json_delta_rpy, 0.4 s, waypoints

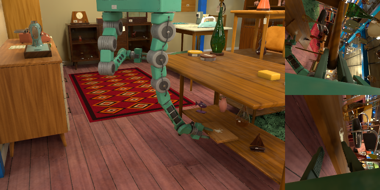R 334 -418 3, 80 -50 -33, 28 -18 94, 50. L 288 131 501, 44 -90 -4, 5 -2 100, 22. Base. Camera -1170 -1248 895, 66 67 -34, 71 -70 -1

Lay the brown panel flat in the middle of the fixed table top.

{"right": {"position": {"x": 0.8, "y": 0.4, "z": 11.0}, "rotation": {"roll": -1.4, "pitch": -2.0, "yaw": 0.0}, "grip": 0.10}, "left": {"position": {"x": -0.4, "y": 0.9, "z": 1.5}, "rotation": {"roll": 0.4, "pitch": 0.2, "yaw": 0.0}, "grip": 0.18}, "base": {"forward": 0.0, "left": 0.1, "turn_left": 0.0}}
